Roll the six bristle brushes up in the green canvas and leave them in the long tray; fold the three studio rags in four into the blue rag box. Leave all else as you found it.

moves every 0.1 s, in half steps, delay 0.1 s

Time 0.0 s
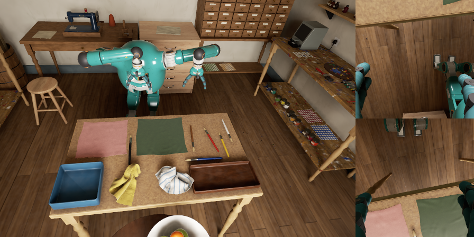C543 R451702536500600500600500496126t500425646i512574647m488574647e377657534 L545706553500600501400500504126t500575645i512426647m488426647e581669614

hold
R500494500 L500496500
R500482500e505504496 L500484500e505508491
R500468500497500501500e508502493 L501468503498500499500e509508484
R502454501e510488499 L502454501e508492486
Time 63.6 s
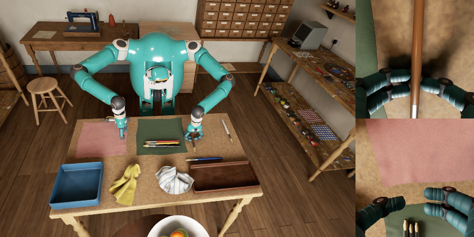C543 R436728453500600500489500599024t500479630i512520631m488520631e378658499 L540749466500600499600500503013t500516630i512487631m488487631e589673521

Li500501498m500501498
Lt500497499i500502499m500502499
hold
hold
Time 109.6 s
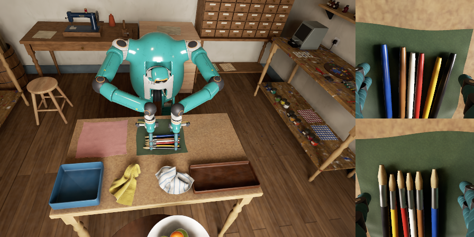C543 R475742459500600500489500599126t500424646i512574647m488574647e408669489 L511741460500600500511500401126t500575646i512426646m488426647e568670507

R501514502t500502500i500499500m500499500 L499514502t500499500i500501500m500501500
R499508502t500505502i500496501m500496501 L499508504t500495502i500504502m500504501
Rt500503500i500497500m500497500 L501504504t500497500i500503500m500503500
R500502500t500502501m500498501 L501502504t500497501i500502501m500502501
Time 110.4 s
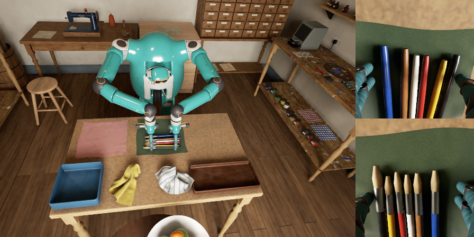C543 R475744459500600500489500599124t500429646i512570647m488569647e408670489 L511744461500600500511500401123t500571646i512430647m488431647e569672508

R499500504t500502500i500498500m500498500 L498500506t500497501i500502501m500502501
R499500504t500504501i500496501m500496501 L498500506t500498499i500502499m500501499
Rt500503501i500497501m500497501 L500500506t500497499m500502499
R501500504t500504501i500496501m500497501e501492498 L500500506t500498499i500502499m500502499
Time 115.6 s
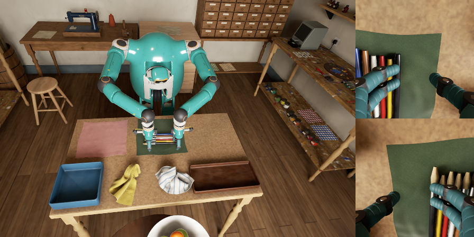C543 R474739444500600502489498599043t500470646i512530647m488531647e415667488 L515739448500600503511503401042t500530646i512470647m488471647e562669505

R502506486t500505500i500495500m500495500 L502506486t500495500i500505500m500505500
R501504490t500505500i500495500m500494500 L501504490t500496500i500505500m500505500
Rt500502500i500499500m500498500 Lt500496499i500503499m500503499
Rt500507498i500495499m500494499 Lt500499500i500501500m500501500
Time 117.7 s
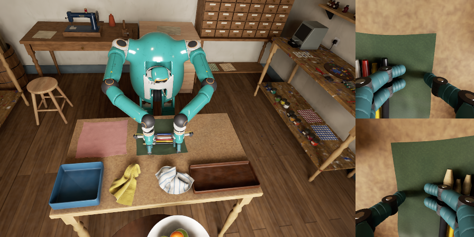C543 R474745441500600502489498599027t500478645i512522646m488521646e419671488 L515744445500600502511502401026t500522645i512479646m488479646e558672504

Rt500511497i500492498
Rt500511496i500491497m500491497 Lt500490497i500509498m500509498
Rt500507498i500494499m500494499 L500500500t500495499m500505499
Rt500503500 Lt500498501i500503500
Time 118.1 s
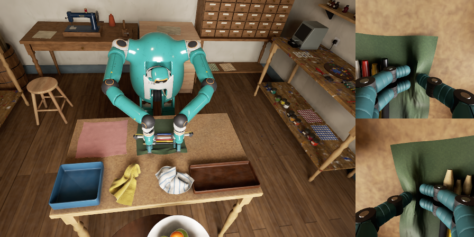C543 R474746441500600502489498599008t500489642i512514644m488513644e420671488 L515745445500600502511502401007t500511642i512486645m488487644e558672504

Rt500500501i500499501m500499501 Lt500501502m500500501
Lt500502502
Rt500499501i500500501 Li500499501
Rt500501500i500498500m500498500 Lt500499500i500501500m500501500
Rt500502500 Li500502500m500502500
Rt500506499i500495499m500495499 Lt500496499i500504499m500504499
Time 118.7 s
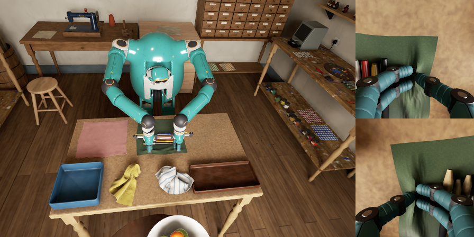C543 R474746441500600503489497599001t500492642i512510644m488509645e420671488 L515745445500600502511502401003t500509643i512489645m488490645e558672504

Rt500508497i500493498m500493498 Lt500492497i500507498m500507498
Rt500511496i500491497m500491497 Lt500489495i500509497m500509497
Lt500490495i500509497m500509497
Rt500506498i500495499m500495498 Lt500493497m500506498
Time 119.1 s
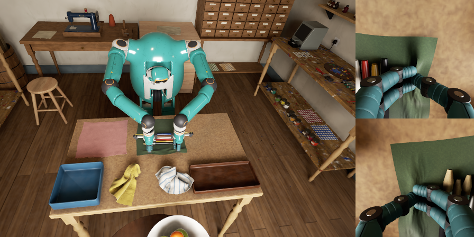C543 R474746441500600503489497599000t500498641i512505643m488505644e420671488 L515745445500600502511502401000t500502640i512496643m488496643e558672504

Rt500503499i500497500m500496499 Lt500496499i500504499m500504499
Rt500506497i500495498m500494498 Lt500493498i500506498m500506498
Rt500511494i500490496m500489496 Lt500490495i500509496m500509496
Rt500512493m500489495 Lt500489494i500510496m500510496
Ri500490495m500489495 Lt500489494i500510496m500511495
Rt500512493
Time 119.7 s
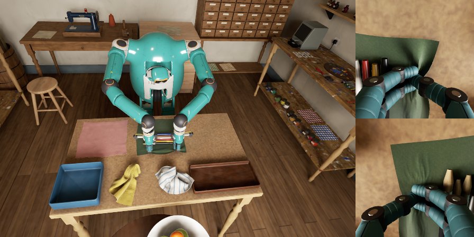C543 R474746441500600503489497599000t500499641i512504644m488503644e420671488 L515745445500600502511502401000t500500641i512497644m488497644e558672504

Rt500512494i500490495
Li500510495
Lt500489494
Rm500489495
R500498500t500512493 L502500501
R499494502 L501496502i500511495
R499490502 L501492502
R499488504 L499488504
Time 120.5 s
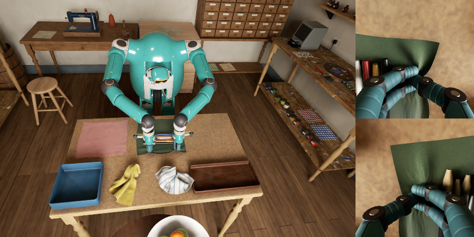C543 R474745441500600503489497599000t500499642i512504644m488503644e419671488 L515744446500600502511502401000t500500641i512497644m488498644e558672504

R498486506 L498486506m500510495
R498486506 L498486506
R501488504 L499486504
R499490504 L499488504
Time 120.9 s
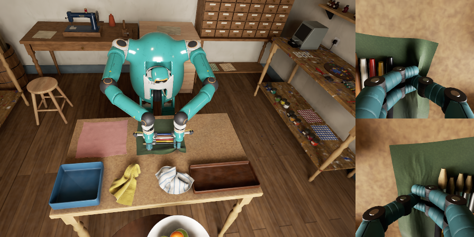C543 R474742442500600502489498599000t500499642i512504644m488503644e418669488 L515742447500600502511502401000t500500641i512497644m488498644e560670504

R499492502e498488499 L499492502
L499496502
hold
hold
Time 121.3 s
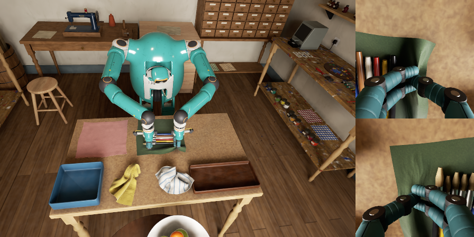C543 R474740442500600502489498599000t500499642i512504644m488503644e417667488 L515740447500600502511502401000t500500641i512498644m488498644e560669504

Ri500490496
Rt500505497i500495498m500494497
Rt500503498i500497499m500496498
R501502498t500498500i500501500m500501500
Rt500489503i500508502m500508502
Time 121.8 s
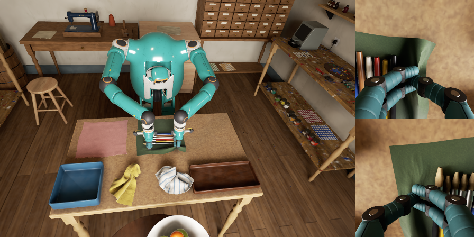C543 R474741442500600502489498599000t500498642i512504645m488504645e417668488 L515740447500600502511502401000t500500641i512498644m488498644e560669504

R501504498t500486503i500511502m500511502
R499504498t500486503i500511502m500511502
R499504496t500490501i500508501m500508501
R501504496t500493500i500506500m500507500
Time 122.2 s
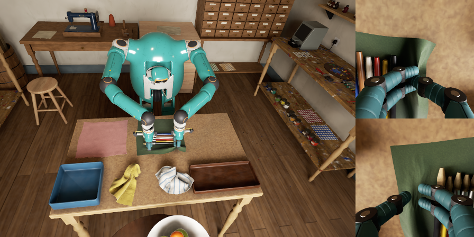C543 R474741442500600503489497599013t500485645i512514647m488514647e418668488 L515740447500600502511502401000t500500641i512498644m488498644e560669504

Rt500495500i500505500m500505500
R501504498t500494500i500506500m500506500
R501504496t500496501
R501506498
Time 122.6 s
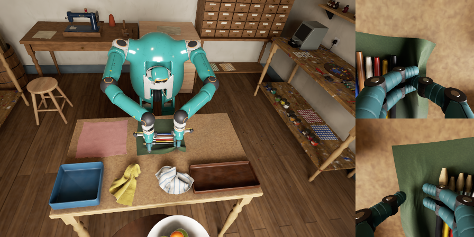C543 R474742441500600503489497599026t500478645i512521647m488521647e418668488 L515740447500600502511502401000t500500641i512498644m488498644e560669504

R501508498
R500510500
R500512500
R500512500
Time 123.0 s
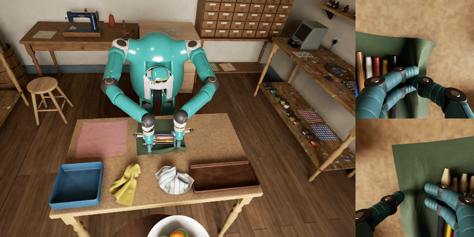C543 R474744441500600503489497599030t500476646i512523647m488522647e419670488 L515740447500600502511502401000t500500641i512498644m488498644e560669504

R500512500
R500508500
R500508500
hold
hold
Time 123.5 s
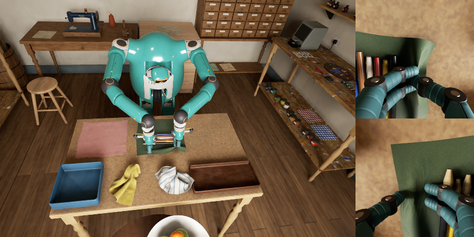C543 R474745441500600502489498599029t500477645i512523647m488523647e420670488 L515740447500600502511502401000t500500641i512498644m488498644e560669504

Rt500501500i500498500m500498500
Rt500503499i500497499m500497499
Rt500507498i500494498m500494498
Rt500510497i500492498m500492498
Rt500509497i500493498m500493498
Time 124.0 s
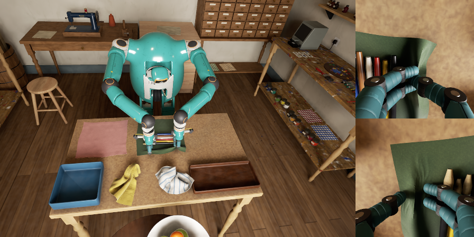C543 R475746441500600502489498599023t500480644i512520646m488519646e420670488 L515740447500600502511502401000t500500641i512498644m488498644e560669504

Rt500512496i500490497m500490497
Rt500510496i500490497m500491497
Rt500508497i500491498m500492498
Rt500503500i500495500
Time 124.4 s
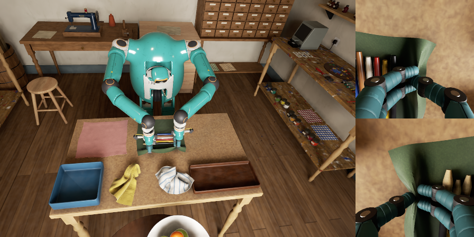C543 R474746441500600503489497599000t500493640i512510643m488509643e420671488 L515740447500600502511502401000t500500641i512498644m488498644e561669504

Rm500497500
Rt500500502m500499501
Rt500502501i500498500m500498500
Rm500498500
Rt500504499i500496499m500496499
Rt500503499
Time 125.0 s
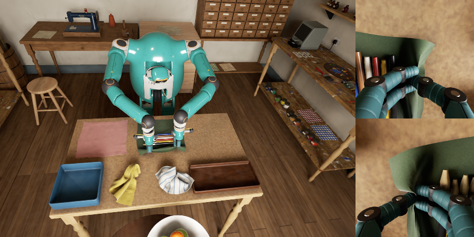C543 R475746441500600503489497599000t500495642i512508644m488507644e420671488 L515740447500600502511502401000t500500641i512498644m488498644e560669504

Rt500507497i500493498m500493498
Ri500493498m500492498
Rt500511495i500490496m500490496
Rt500512494i500489496m500489496
Ri500488495m500489495
Rt500512493m500488495
R498504499t500513493
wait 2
R500498500
R499490504
R498482506i500488495
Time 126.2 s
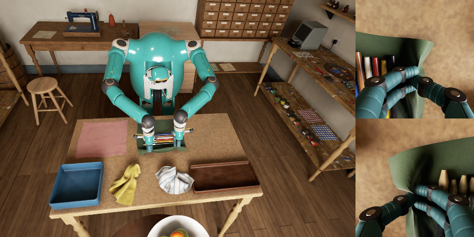C543 R474746441500600503489497599000t500496642i512507645m488506645e419670488 L515740447500600502511502401000t500500641i512498644m488498644e560669504

R498480506 L499498502
R498482508
R499484510 L501500502
R499484510 L501498504
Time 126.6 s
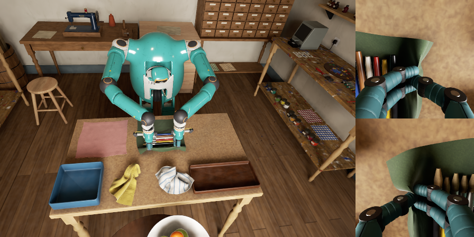C543 R474742443500600502489498599000t500495642i512507645m488506645e417669488 L515740448500600502511502401000t500500641i512498644m488498644e561669504

R499486512 L500494508
R498488516498500499500 L498490514498500499500
R497490518 L497488518
R496490520 L496488520498500501500
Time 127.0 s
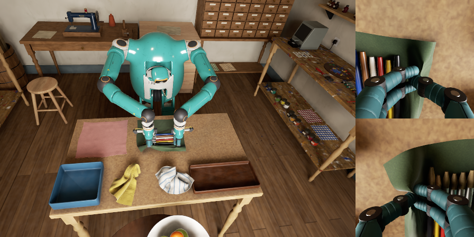C543 R474739445500600502489498599000t500495642i512507645m488506645e414667488 L515738449500600502511502401000t500500641i512498644m488498644e563668505

R496492520498500499500 L496490520498500501500
R496494520 L498492520t500492495i500509496m500508496
R498498520 L498496520t500498499i500503499m500503499
R496500520 L498498520t500504502i500498501m500498501
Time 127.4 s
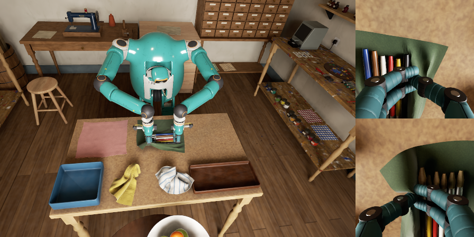C543 R473737450500600500489500599000t500495642i512507645m488506645e409666488 L514736454500600500511500401000t500500641i512497644m488498644e568667507

R496502520 L498500520t500507503i500496502m500496502
R498502520 L496504522
R498504522e490494499 L495506524m500497501
R495506524 L497506524
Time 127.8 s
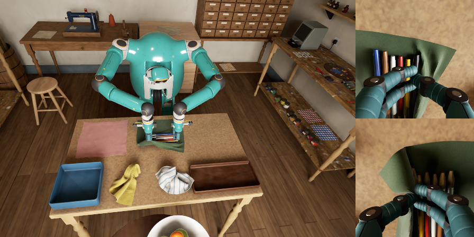C543 R473737454501600500489500599000t500495642i512507645m488506645e407666488 L514736459500600500511500401000t500504643i512495646m488495645e570668508

R497504524 L498504522
R498506522 L496504520t500494497i500505497m500505498
R496506520 L496506520t500486492i500511494m500511495
R496506520 L498506520t500483490i500514493m500514493
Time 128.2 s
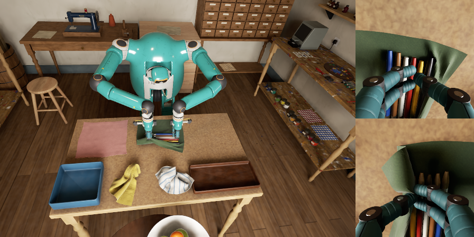C543 R473738459501600500489500599000t500495642i512507645m488506645e405666489 L513737463500600500511500401000t500506644i512494646m488494646e572668508

R497506518 L499506518t500488493i500510495m500510495
R498506514 L498504514t500495498i500504498m500504498e504494501
R499504510 L497504510t500502501i500499501m500499501
Lt500505502i500496502m500497502
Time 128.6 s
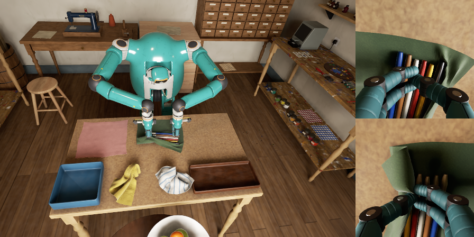C543 R472739462501600500489500599000t500495642i512507645m488506645e403666489 L513739467500600500511500401000t500502642i512497644m488497644e574668509

R499502502 Lm500497501
R499500502 L500500500
Lt500498499i500502499m500501499
R500500500499500502500 Lt500489495i500509496m500508496
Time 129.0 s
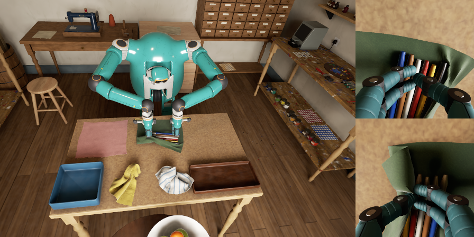C543 R472739463501600500489500599000t500495642i512507645m488506645e403666489 L513739468500600500511500401000t500507643i512494646m488494646e574668509

Lt500486493i500511495m500511495
L502498492500502500500t500492496i500506497m500506497
L504496485500504500500t500504501i500497500m500497500
L504494480500506500500t500512503i500490502m500490502
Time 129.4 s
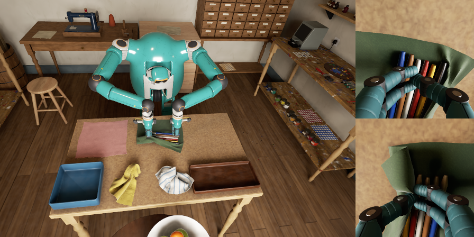C543 R472739463500600500489500599000t500495642i512507645m488506645e403666489 L513738467500600500511500401000t500503642i512496645m488496645e574668509

L505494476500506500500i500491502
L504492472502506501500t500511503i500490502m500490502
L506492471502508501500
L506496471500508500500t500506501i500494500m500495500
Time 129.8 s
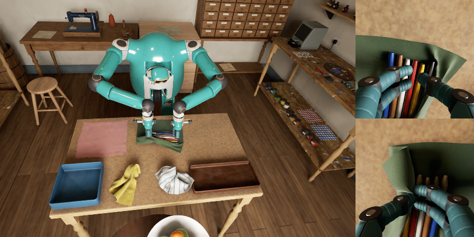C543 R472739463500600500489500599000t500495642i512507645m488506645e403666489 L514737461499600501506501400012t500515645i512486647m488486647e571667508

L504498470500508500500m500496500
L505500468500510500500t500504500i500496500m500496500
L506502464500510500500t500503500i500497500m500496500
L507508462500510500500t500503500i500497500
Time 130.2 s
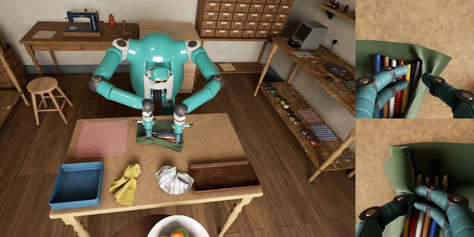C543 R472739463500600500489500599000t500495642i512507645m488506645e403666489 L515736455500600502500502400020t500519646i512482647m488482647e568667506

L507510460500512500500t500503500i500496500m500497500
L507512460500512500500i500497500
L506514464500510500500t500503500i500497500m500497500
L505514474500508500500
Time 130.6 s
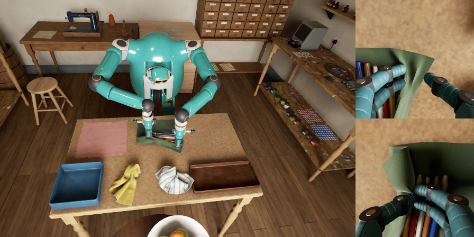C543 R472739463500600500489500599000t500495642i512507645m488506645e403666489 L516738447500600503491503400027t500523646i512478647m488479647e561668504

L504514485m500498500
L504514495498502499500
L501514502
L500514506
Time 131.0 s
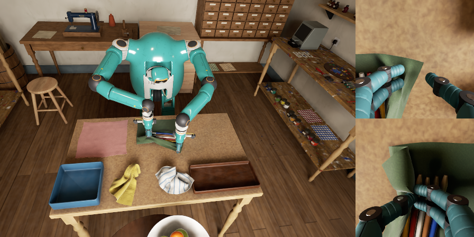C543 R472739463500600500489500599000t500495642i512507645m488506645e403666489 L517742443500600502487502401031t500525646i512477647m488476647e557670504

L500512506
L501512504
L501508502
L499508502
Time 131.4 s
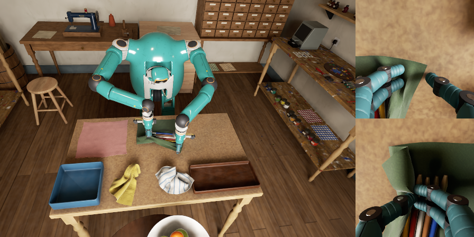C543 R472739463500600500489500599000t500495642i512507645m488506645e403666489 L517744444500600502487502401032t500525646i512476647m488476647e558671504

L499506502
R500500500
L499506502i500499500
hold
Lt500501500
Lt500499500i500500501m500501500
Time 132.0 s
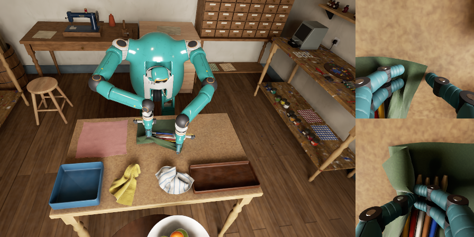C543 R472739463500600500489500599000t500495642i512507645m488506645e403666489 L517744444500600502487502401031t500525645i512476646m488476647e558671504

Lt500496499i500503499m500503499
Lt500492498i500506499m500506499
Lt500487496i500510497m500510497
Lt500485495i500512497m500512497
L500504500
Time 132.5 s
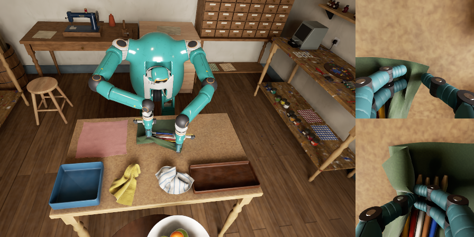C543 R472739463500600500489500599000t500495642i512507645m488506645e403666489 L517745444500600502487502401016t500516643i512482645m488483645e558671504

Lt500509503i500495502m500494502
Lt500511505i500493503m500493503
Li500491504
Lt500501502i500497502m500499501
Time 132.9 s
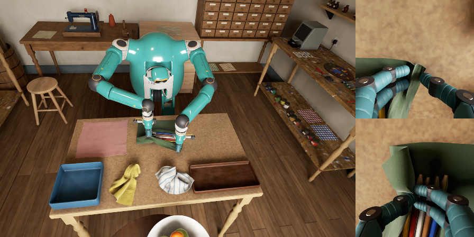C543 R472739463500600500489500599000t500495642i512507645m488506645e403666489 L517745444500600502487502401017t500517644i512483645m488483646e558671504

Lt500496499i500503500m500504499
Lt500491497i500507498m500508498
Lt500486494i500511496m500512496
Lt500490496i500509497m500508497
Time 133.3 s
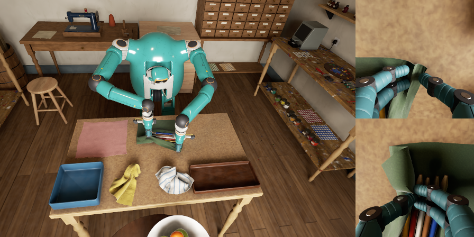C543 R472739463500600500489500599000t500495642i512507645m488506645e403666489 L517745444500600502487502401009t500512643i512485645m488487645e558671504

Lt500495499i500505499m500505499
Li500503500
Li500501501
Lt500502502i500500501m500500501
Lt500503502i500499501m500499501
Lt500504503i500498502m500498502
Lt500504502
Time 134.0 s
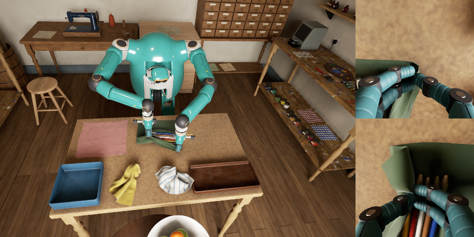C543 R472739463500600500489500599000t500495642i512507645m488506645e403666489 L517745444500600502487502401000t500507642i512492644m488493644e558671504

Li500497502m500498501
Lt500503502m500498501
Lt500497500i500502500m500502500
Lt500490496i500507497m500508497
Lt500484492i500513495m500513494
Lt500485492i500513495m500513494
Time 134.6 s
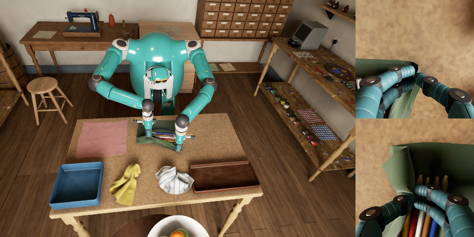C543 R472739463500600500489500599000t500495642i512507645m488506645e403666489 L517745444500600502487502401000t500506643i512493645m488494645e558671504

hold
hold
Lm500509496
Lt500490495i500509496
hold
Lm500510496
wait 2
L501500502t500489494m500510495
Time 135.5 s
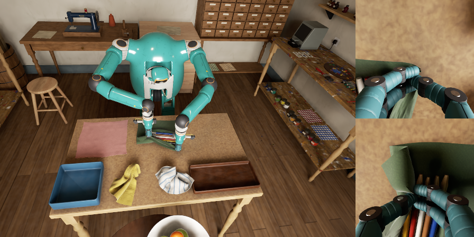C543 R472739463500600500489500599000t500495642i512507645m488505645e403666489 L517745444500600502487502401000t500500641i512498644m488499644e558671504

L503492503500498500500i500509496
L505484506498494499500
L505478506496494499500i500509496
L505478506496494499500m500511495
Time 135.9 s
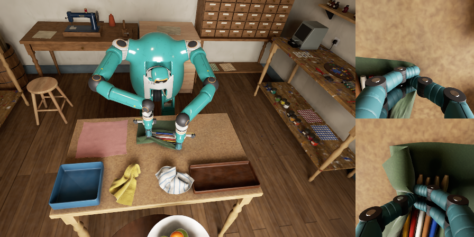C543 R472739463500600500489500599000t500495642i512507645m488505645e403666489 L517743445500600501490501401000t500499641i512499644m488499644e560670504

L504478507498492499500i500510495
L505482510500492500500
L507484512500492500500t500489494
L508486517500492500500
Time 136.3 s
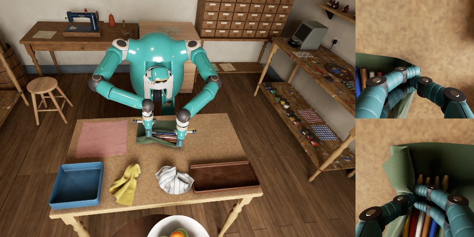C543 R472739463500600500489500599000t500495642i512507645m488505645e403666489 L519738447500600500495500400000t500499641i512500644m488500644e564667505

L509486519500490500500
L508488523502490501500
L509490526502492501500m500511494
L509492526500492500500
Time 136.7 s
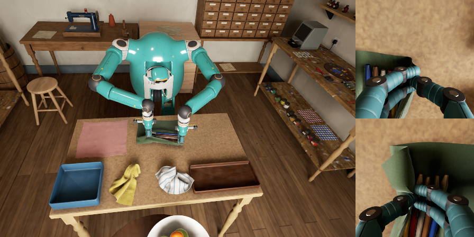C543 R472739463500600500489500599000t500495642i512507645m488505645e403666489 L520735452500600500502500400000t500498641i512500644m488500644e569666507

L507494525500494500500
L505498526500494500500i500510495m500510495
L503500526
R499500502 L503502526502496501500
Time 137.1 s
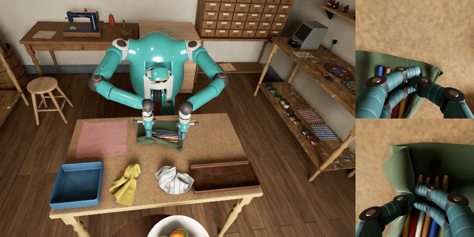C543 R472739463500600500489500599000t500495642i512507645m488505645e403666489 L522734458500600499507499400000t500498641i512500644m488501644e576665510

L501506527
R499500504 L502508528500498500500t500489494
R501500504 L502506528500498500500
R501500504 L501506527500496500500t500495498i500506498m500505498
